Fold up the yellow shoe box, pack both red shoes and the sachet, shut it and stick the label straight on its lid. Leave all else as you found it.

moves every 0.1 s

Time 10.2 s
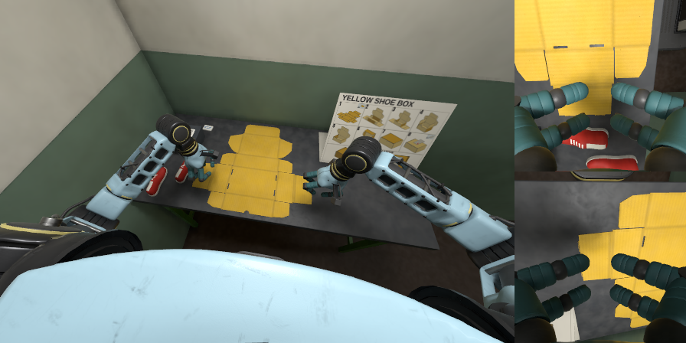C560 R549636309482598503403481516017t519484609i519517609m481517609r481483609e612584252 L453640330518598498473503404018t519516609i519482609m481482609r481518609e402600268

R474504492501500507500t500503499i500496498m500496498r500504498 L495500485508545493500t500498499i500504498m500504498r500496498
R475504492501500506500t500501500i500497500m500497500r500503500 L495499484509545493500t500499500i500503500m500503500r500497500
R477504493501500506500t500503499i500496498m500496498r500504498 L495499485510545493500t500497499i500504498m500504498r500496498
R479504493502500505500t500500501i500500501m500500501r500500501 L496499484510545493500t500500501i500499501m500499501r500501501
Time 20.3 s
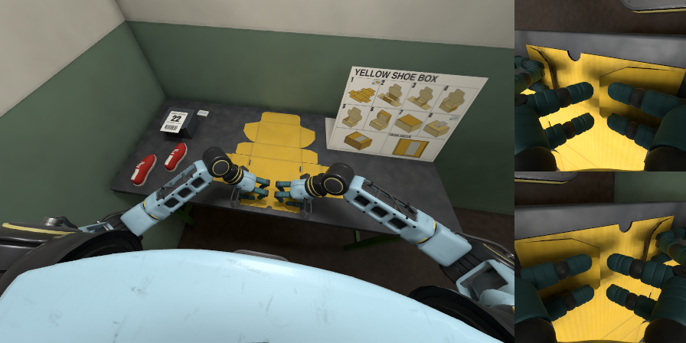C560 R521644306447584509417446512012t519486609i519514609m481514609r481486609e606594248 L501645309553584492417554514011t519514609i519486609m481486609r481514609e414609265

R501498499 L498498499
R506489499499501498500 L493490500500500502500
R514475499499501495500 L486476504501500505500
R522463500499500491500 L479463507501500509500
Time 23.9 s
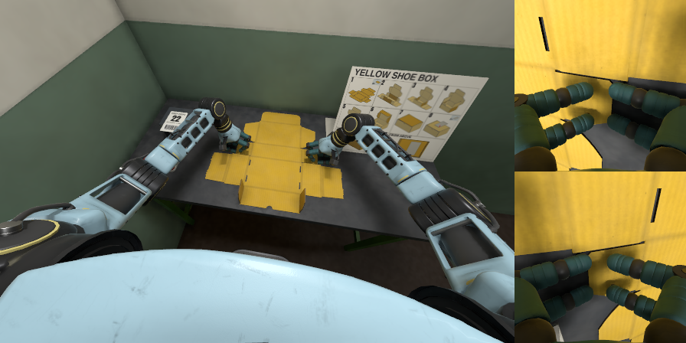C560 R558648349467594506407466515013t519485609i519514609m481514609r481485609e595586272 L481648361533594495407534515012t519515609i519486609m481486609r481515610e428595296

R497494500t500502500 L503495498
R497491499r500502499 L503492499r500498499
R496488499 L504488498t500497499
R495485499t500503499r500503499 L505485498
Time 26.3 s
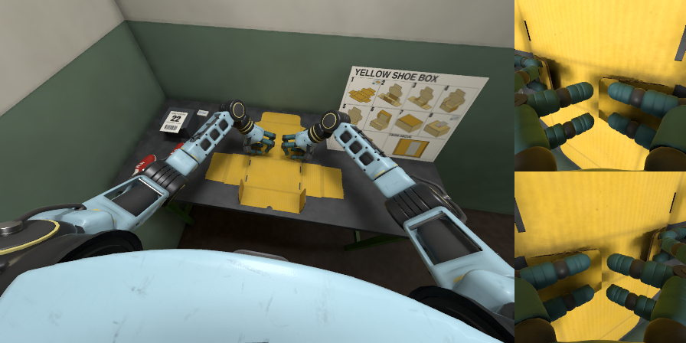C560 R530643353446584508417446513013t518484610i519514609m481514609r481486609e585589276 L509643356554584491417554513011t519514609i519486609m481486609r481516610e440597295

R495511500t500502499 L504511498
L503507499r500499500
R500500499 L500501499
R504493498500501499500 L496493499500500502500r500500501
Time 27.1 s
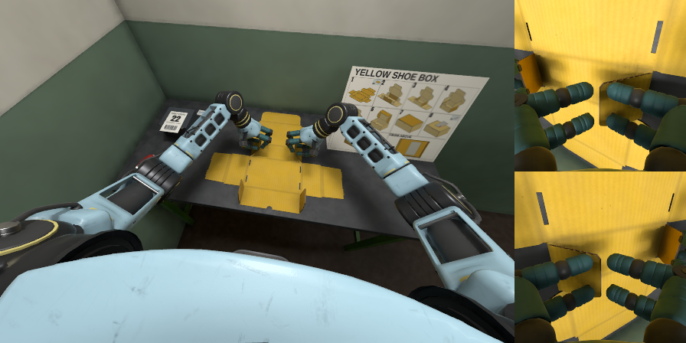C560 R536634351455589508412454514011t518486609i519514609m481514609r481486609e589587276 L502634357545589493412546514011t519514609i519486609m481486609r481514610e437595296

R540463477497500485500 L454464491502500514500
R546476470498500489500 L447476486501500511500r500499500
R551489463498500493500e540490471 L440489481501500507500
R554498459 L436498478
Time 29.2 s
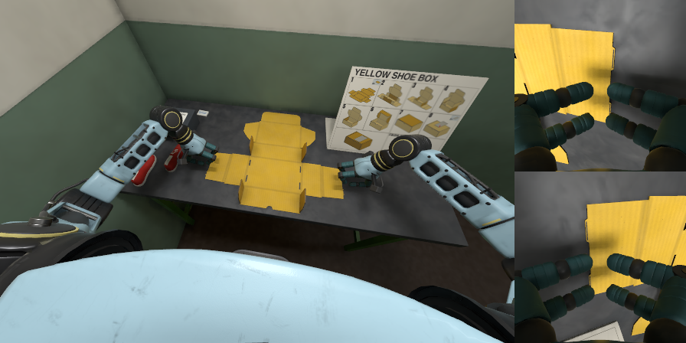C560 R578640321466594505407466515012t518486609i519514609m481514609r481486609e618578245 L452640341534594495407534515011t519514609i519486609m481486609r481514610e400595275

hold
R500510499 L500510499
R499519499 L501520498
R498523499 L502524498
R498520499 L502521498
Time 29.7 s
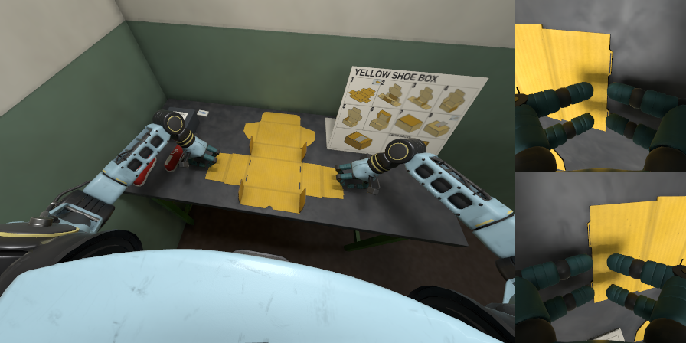C560 R578644321466594505407466514012t518486609i519514609m481514609r481486609e617580245 L453645341534594494407534515011t519514609i519486609m481486609r481514610e401596275

R497514499 L503513499
R496507499 L504507499
R493503500 L506502498
R492500501 L508500498
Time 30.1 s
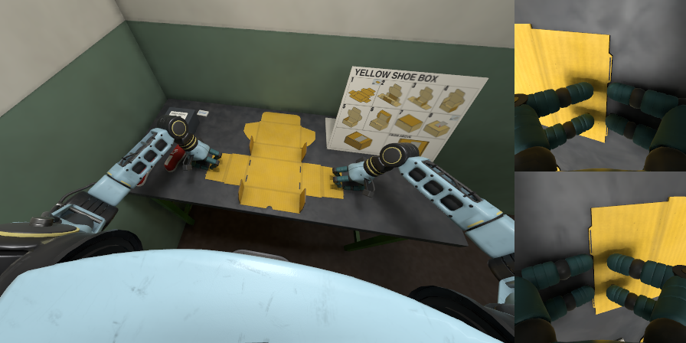C560 R577648321466594505407466515011t518486609i519514609m481514609r481486609e616581246 L454648341534594495407534515011t519514609i519486609m481486609r481513609e402597275

R493500501 L507500498r500501500
R495499500
R496498500t500501500 L504498499
R496495500 L503495499
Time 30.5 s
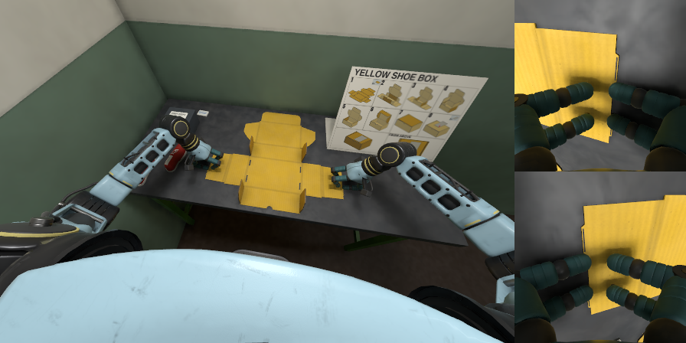C560 R576648321467594505407466515013t518484610i519514609m481514609r481485609e616582246 L455648341533594495407534515012t519515609i519486609m481486609r481515609e402597275

R497492500r500502500 L503492499
R496489499t500503499r500503499 L503490498r500498499
R496487499 L503488498t500497499
R495486499t500504498r500504498 L504486498t500496499r500497499
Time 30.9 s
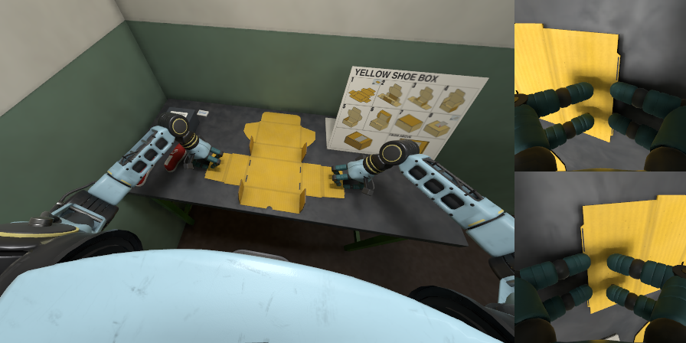C560 R576645321467594506407466515013t519484610i519514609m481514609r481484610e617581246 L455645340533594495407534515013t519516610i519486609m481486609r481516610e402597275

R494485500 L506485498t500496498r500496498
R492485500t500504498r500505498 L507485498t500495498
R490484501t500504498 L509484497r500496498
R488484501t500504498 L511484497r500496498
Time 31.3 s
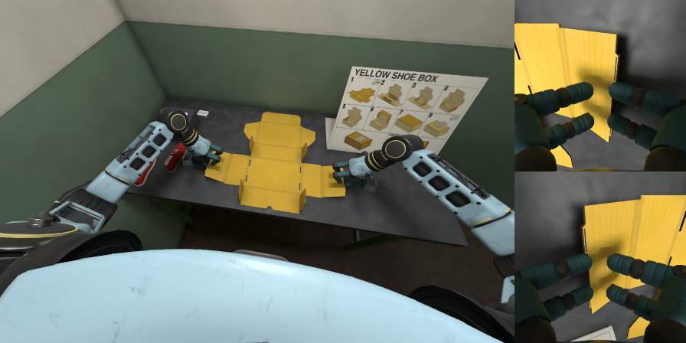C560 R575640321467594506407466515012t519486609i519514609m481514609r481485609e617579246 L457640340533594495407534515012t519515609i519486609m481486609r481515609e402596276

R486485501 L514484497t500496498r500496498
R484486502r500504499 L516486497r500496499
R482487502 L518487496
R480487502t500502500 L519488496
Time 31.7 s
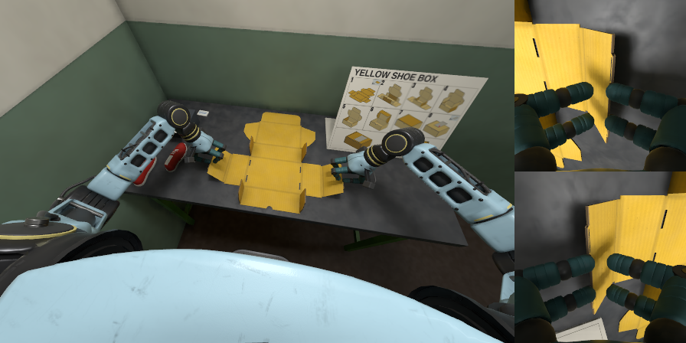C560 R571635322467594506407466515009t519488607i519514609m481514609r481488607e617579248 L460635340533594495407533515009t519512607i519486609m481486609r481512607e403596279

R478489503500500502500t500501501r500501501 L521489496499501497500t500499501r500499501
R477490503500500504500t500500502 L523490496499501495500r500500502e512507504
R475492503501500506500t500499502r500499502 L525492495499500494500t500501502
R474494503501500507500t500498503 L526494495499500493500t500502502r500502503
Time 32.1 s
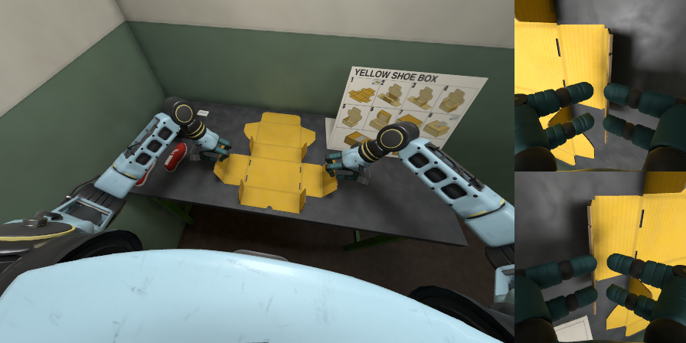C560 R564631323464593506408463515008t518489608i519514609m481514609r481489607e615580250 L467631339537593494408537515008t519511607i519486609m481486609r481511607e406597280

R473496503501500507500t500497503r500497503 L527496495499500493500r500503503
R472498503501500507500 L527498495499500493500t500503502
R473502503501500507500t500496502r500497503 L527502495499500493500t500503502r500504503
R474507503501500508500r500497502 L526506495498500492500t500503502r500504503
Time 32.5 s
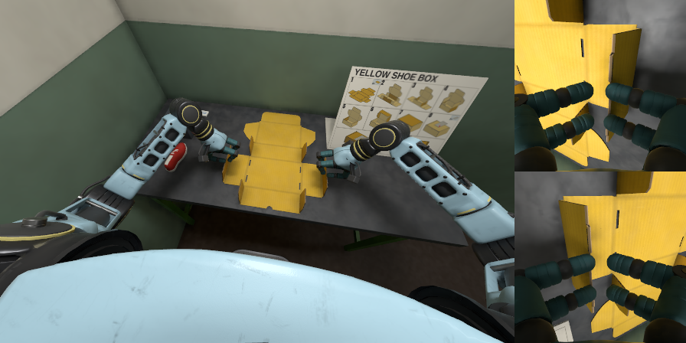C560 R555629325457590507411457514010t518488609i519514609m481514609r481488609e613582252 L476630337543590493411544514010t519512609i519486609m481486609r481512608e410599280

R476511503501500508500t500497501r500497502e493508503 L523511495498500492500t500503502r500504503
R480515502501500507500r500497502 L520515496499500493500r500504503
R486514501501500506500t500497502r500496502 L514514497499500494500
R492510500 Lt500503502r500505503
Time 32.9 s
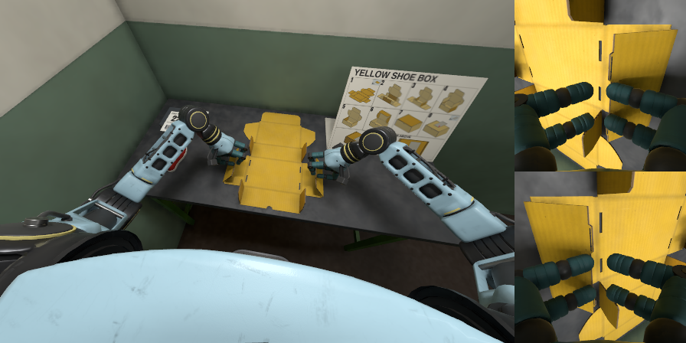C560 R548633326450586508415450514012t518486610i519514609m481514609r481487609e611585254 L483633336550586492415550514011t519513609i519486609m481486609r481513609e413602279

R496498499t500499500 L502499499500500498500
R499485497500500499500t500501499r500498500 L498488499501500501500t500502501r500504502
R500471489500500497500r500499500 L497476499501500505500t500500499
R497462479499500496500r500500499 L499469499501500509500t500504499i500494500m500494500r500507500
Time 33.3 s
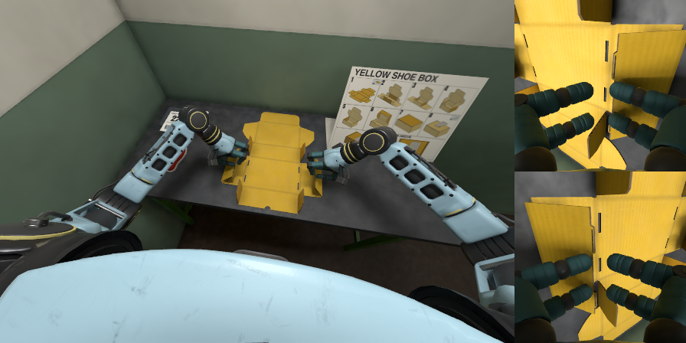C560 R548630325450586508415449514012t518485610i519514609m481514609r481484610e612584253 L483631336550586492415550514013t519516610i519486609m481486609r481517611e413601279

R491463465498500497500r500501499 L502467498502500513500t500513502i500485503m500485503r500517502
R483469454495500498500r500502499 L506469498503500517500t500524514i500473518m500473518r500528515e511484529
R475481446492499499500r500502499 L514476496503500519500t500533520i500463521m500463521r500535519e515481533
R469491441489499500500 L522484493503500520500t500536517i500463517m500463517r500533516e520478535
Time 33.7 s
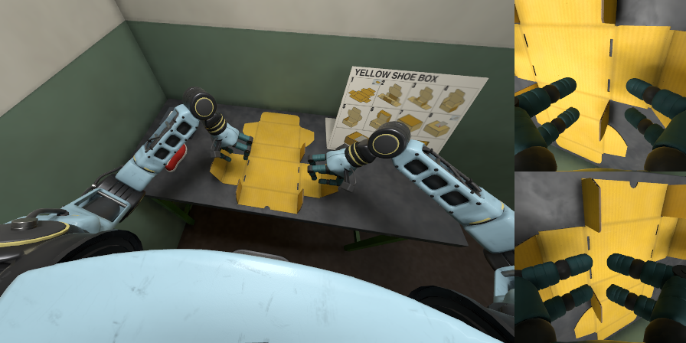C560 R543620312453588505413453516012t518486609i519514609m481514609r481485610e616580249 L485621336534594495407535515059t519538623i519463624m481463624r481541624e415597288

R466500440488499501500 L534495489503500520500i500474508m500474508r500522508e526476536
R466506441487500502500 L543504485503500520500e533474537
R470515446489500502500 L548514483503500519500t500506500i500492500m500492500r500507500e541478532
R476523455491500502500 L548521483503500517500e545482525
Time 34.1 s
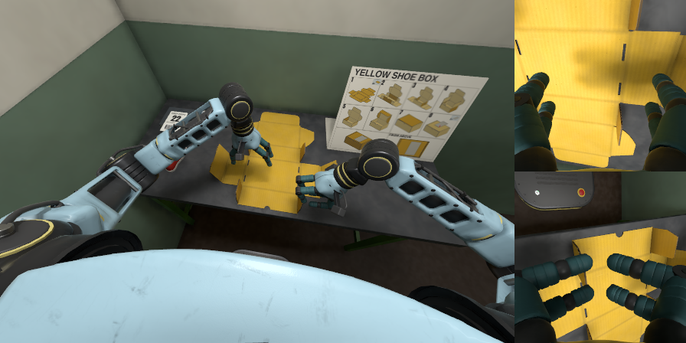C560 R533621293452588494414454522012t518486609i519514609m481514609r481486609e616582246 L497622332512599497402512515110t519564631i519437632m481437632r481563631e425589299

R484527468 L541530486503500512500e539489516
R490525479 L532536489502500507500r500501500e531497507
R495517489 L521535493
L512528496501500501500
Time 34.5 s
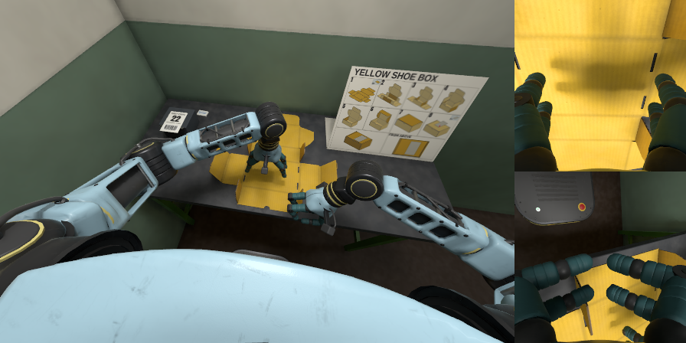C560 R528629285451587490414454524012t518486609i519514609m481514609r481486609e615584243 L508632328500600500401500515111t518566631i519434631m481434631r481566631e436587303

L506517497
L502509498
hold
hold
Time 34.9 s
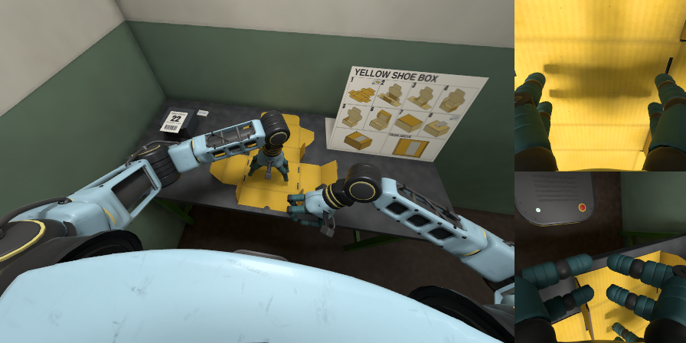C560 R529630285451587490414454524012t518486609i519514609m481514609r481486609e615585242 L510637328499600500401499516111t518566631i519434631m481434631r481566631e438588302

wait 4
L499499500
hold
hold
R495512499 L495509499500501500500
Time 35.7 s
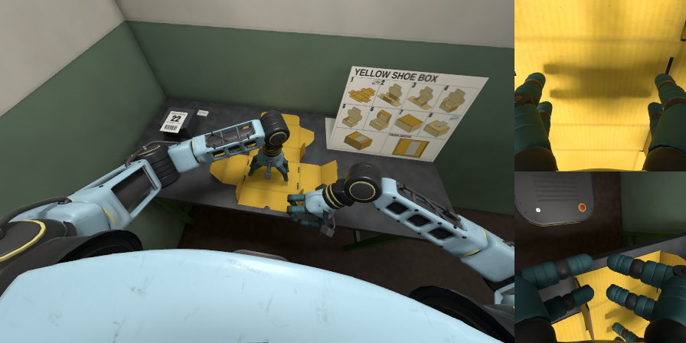C560 R529630285451587490414454524012t518486609i519514609m481514609r481486609e615585242 L510637328500600500401500516111t518566631i519434631m481434631r481566631e438588302

R492523499 L493517499
R492530499 L493521499
R496528500500500500500 L495519500
R499520503 L497515500
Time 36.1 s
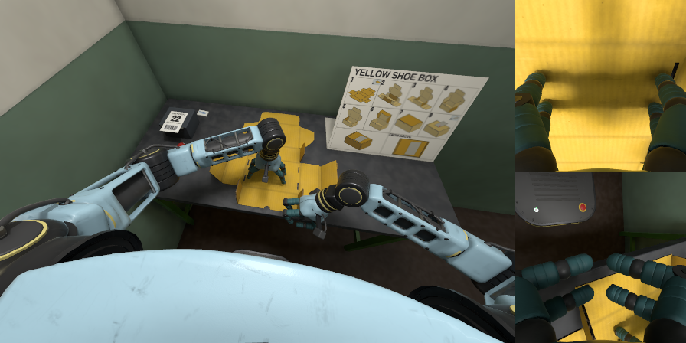C560 R527639285451586489414454524012t518486609i519514609m481514609r481486609e613588242 L508643328500600500401500516111t518566631i519434631m481434631r481566631e437590301

R501510506 L499511499
R501499508500500500500 L499508499
R501491509
R501485511499500500500
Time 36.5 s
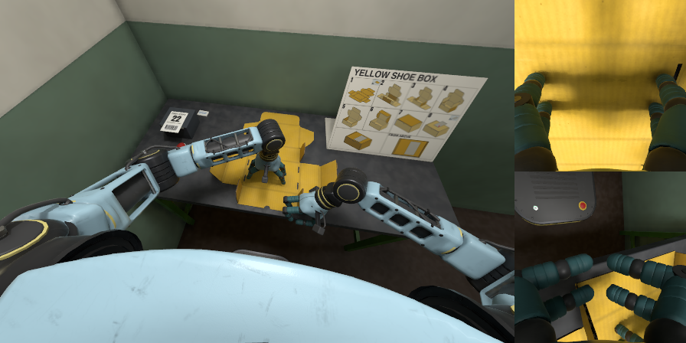C560 R527639288451586489414454524012t518486609i519514609m481514609r481486609e612589244 L508644329500600500401500516111t518567631i519434631m481434631r481567631e437590302

R501482513
R501480516499500500500 Lr500498500
R501480519499500500500 Lr500498501
R502481523499500500500
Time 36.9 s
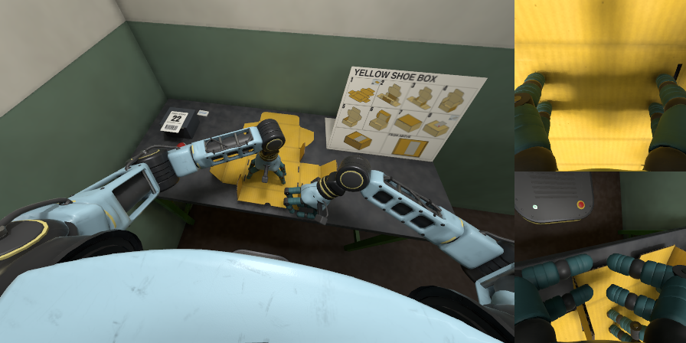C560 R528633293451586488415454525012t518486609i519514609m481514609r481485610e611588248 L508644329500600500401500516111t518567631i519433631m481434631r481567630e437590302

R502483527499500500500r500502499 Lt500498500
R503486530498500500500 Lt500498501i500501501
R503489532r500502499 Lm500501500r500497501
R504493534498500501500
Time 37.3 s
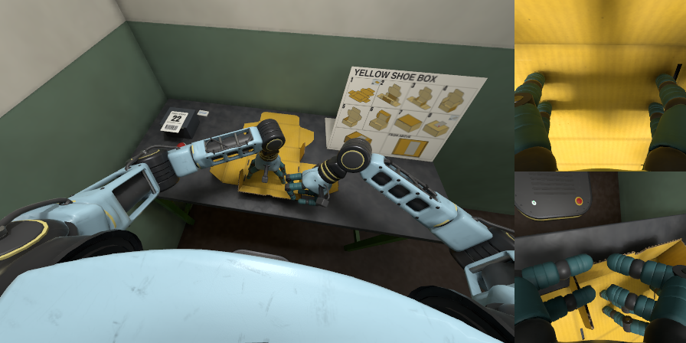C560 R529628302451586487415455526012t518486609i519514609m481514609r481488608e609588254 L508644329500600500401500516111t518567631i519433631m481434631r481567631e437590302

R504497534
R503501532r500499502 Lt500498501i500502500m500501501
R503505528499500500500
R502506522r500497503 Lr500497502
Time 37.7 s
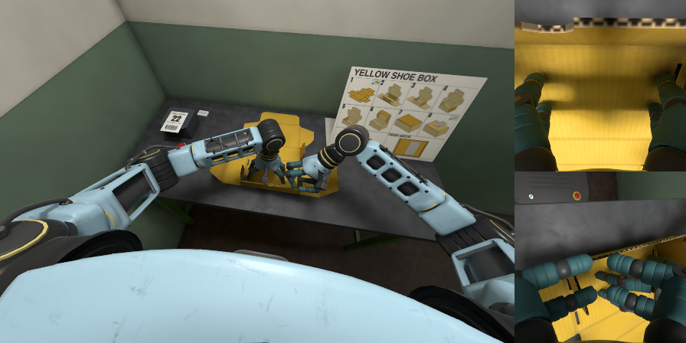C560 R530628312450585486415455526012t518486609i519514609m481514609r481489607e605588260 L508644329500600500401500516111t518567631i519433631m481433631r481567631e437590302

R502505515r500496503 Lt500497501m500502501
R501499508501500500500 Li500502501
R501492504503500499500r500495504
R502485509506500499500 Lr500496501
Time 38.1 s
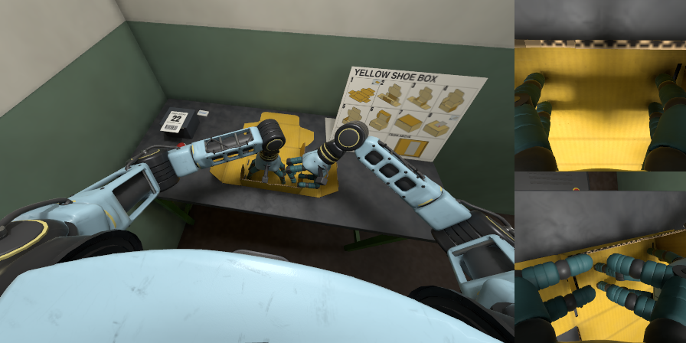C560 R530627314450586487415455526012t518486609i519514609m481514609r481487609e604588262 L508644329500600501401500516111t519566631i519433631m481433631r481567631e437590302

R504482519509500499500r500496503 Li500503501
R508485535510500499500
R510488548511500498500r500500499
R512492557511500498500r500502499 Li500503502
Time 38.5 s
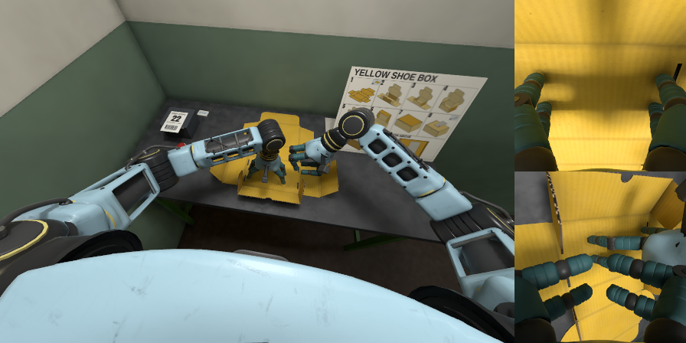C560 R533623326452587496414453521012t518486609i519514609m481514609r481484611e603586265 L508644329500600501401500516111t519566631i519433630m481433631r481567631e437590302

R513494560511500498500r500502498 Lm500503501r500496502
R513496562511500498500
R513499562510500498500
R512503563510500498500
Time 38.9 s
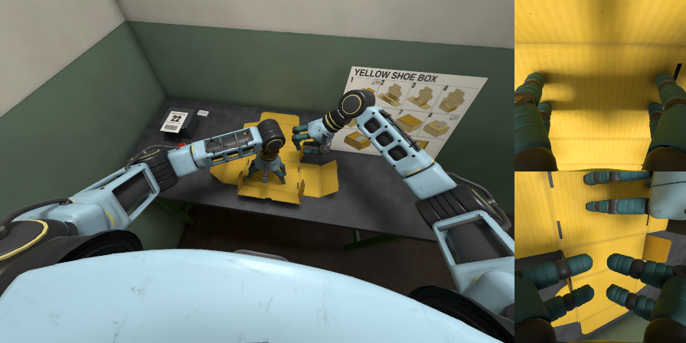C560 R536622344453588504413453515012t518486609i519514609m481514609r481486609e597583274 L508644329500600500401500516111t519566631i519433631m481434631r481567631e437590301

R511507562509501498500 Lr500495501
R510511560508501498500 Lt501497501i500504501
R508516556507501498500
R506524544506501498500
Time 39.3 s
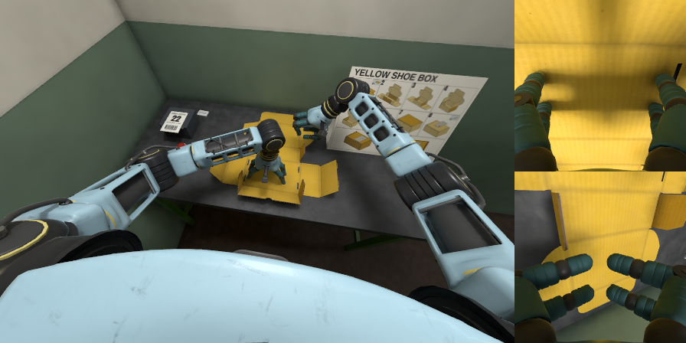C560 R540624363453588511413452512012t518486609i519514609m481514609r481486609e585579284 L508644328500600500401500516111t519566631i519433631m481433631r481566631e437590301

R504532531 Lr500495502
R502533517 Li500504502
R501530507 Lt500496501
R500525501502501499500 Lm500504501
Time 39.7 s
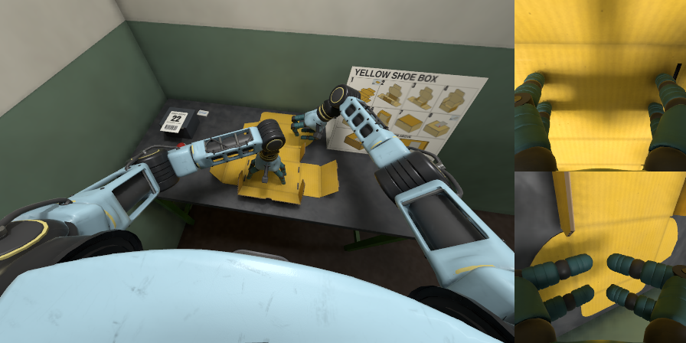C560 R541634371454588514412453511012t518486609i519514609m481514609r481486609e576577288 L508644328500600500401500516111t519566631i519433631m481433631r481566631e437590301

R500522497 Li500505502
R500517493
R499510488 Lt499497502m500504502
R499500487503500499500e522511487 Lr500495503
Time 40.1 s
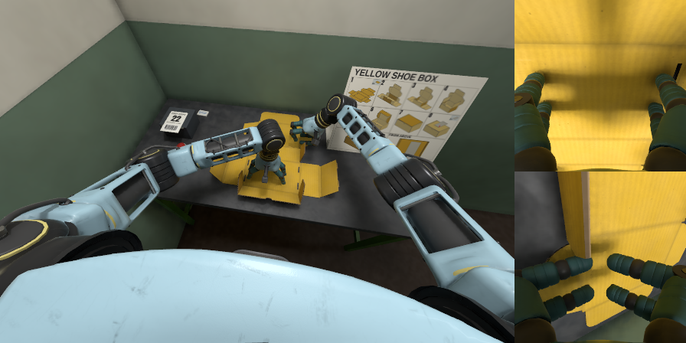C560 R541640369455588516412453510012t518486609i519514609m481514609r481486609e576580286 L508644328500600500401500516111t519566631i519433631m481434631r481566631e437590301

R499491487506500499500
R498485488509500499500 Li500505502
R497481485510500499500 Li500505502
R496479482512500498500 Lr500494502
